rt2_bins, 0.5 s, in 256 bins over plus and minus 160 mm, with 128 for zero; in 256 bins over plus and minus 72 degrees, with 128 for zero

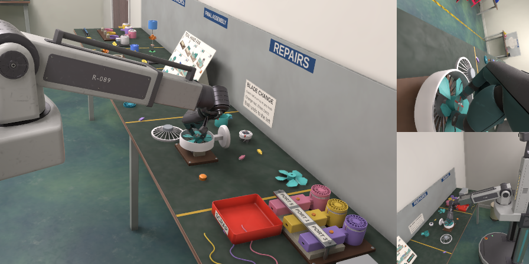R 660 92 78, 45 16 -88, -35 94 -1, 6, tips 15 28 121, 15 64 123, 7 34 81, -8 30 74, -17 30 65. Base. Camera -156 -884 712, 58 69 -44, 78 -62 7

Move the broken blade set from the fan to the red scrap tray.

0 127 125 160 128 128 127 255 128 122 130 127 135 130 128 127 123 128 127 123 128 128 125 128 128 128
